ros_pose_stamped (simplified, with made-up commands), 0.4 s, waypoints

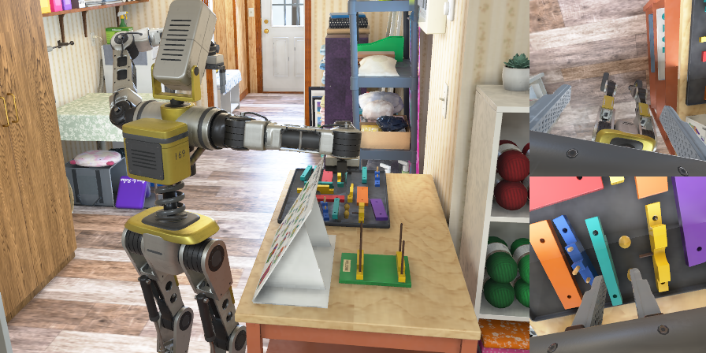R 399 -387 93, -1 0 -100, 36 -93 0, 31. L 381 134 403, 0 0 -100, 0 -100 0, 110. Base. Camera -1282 -1118 797, 80 49 -34, 52 -86 -3
right_pose: {position: {x: 0.3994, y: -0.3870, z: 0.0931}, orientation: {x: 0.983, y: 0.183, z: -0.004, w: 0.001}}
right_gripper: {position: 0.0308}
left_pose: {position: {x: 0.3812, y: 0.1337, z: 0.4033}, orientation: {x: 1.000, y: 0.001, z: 0.001, w: 0.000}}
left_gripper: {position: 0.1100}
base: {forward: 0.0000, left: 0.0000, turn_left: 0.000}

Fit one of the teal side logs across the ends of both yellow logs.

right_pose: {position: {x: 0.4105, y: -0.3654, z: 0.0871}, orientation: {x: 0.983, y: 0.184, z: -0.001, w: 0.001}}
left_pose: {position: {x: 0.3813, y: 0.1337, z: 0.4032}, orientation: {x: 1.000, y: 0.001, z: 0.001, w: 0.000}}
base: {forward: -0.0006, left: 0.0000, turn_left: 0.000}
